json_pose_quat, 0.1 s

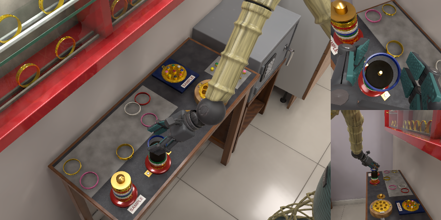R 725 10 156, 68 26 -69, 36 -93 1, 65. Base. Camera 480 608 1193, 20 -56 -80, -94 -34 0
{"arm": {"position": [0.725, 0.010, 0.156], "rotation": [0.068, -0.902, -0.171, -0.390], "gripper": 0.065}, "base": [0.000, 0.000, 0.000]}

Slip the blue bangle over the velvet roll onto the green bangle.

{"arm": {"position": [0.725, 0.010, 0.150], "rotation": [0.068, -0.903, -0.171, -0.390], "gripper": 0.062}}
